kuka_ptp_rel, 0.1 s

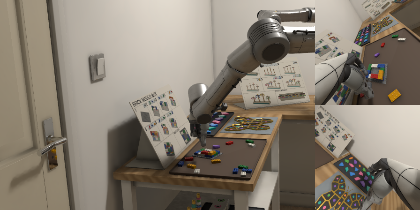R joints 34 103 -27 112 -92 58 -149, 526 -421 297, 0 0 -100, 100 0 0, 104, tips 9 -10 133, 25 112 135, 7 113 135, -11 113 131. L joints 90 45 -126 76 -4 27 90, 689 118 63, -1 0 -100, -27 96 0, 11, tips 17 -31 122, 18 -70 124, 7 -47 80, -11 -43 71. Torso joints 722. Camera 469 1637 528, 24 -95 -19, -97 -23 -6

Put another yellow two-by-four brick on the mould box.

L: PTP_REL {A1 1.08, A2 0.99, A3 -1.36, A4 3.30, A5 1.08, A6 -6.03, A7 4.29}
L: GRIP(11.0)
